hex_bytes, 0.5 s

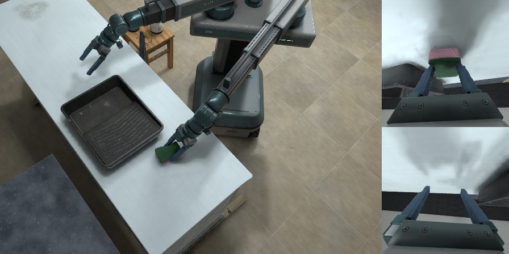R -400 1064 862, -66 67 -36, 48 0 -88, 80. L -20 1103 473, -51 83 -23, 42 1 -91, 51. Camera 1921, 5 88 47, 100 -6 0

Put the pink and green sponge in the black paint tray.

7FF7F6807802800801000AB07D062F801800802633
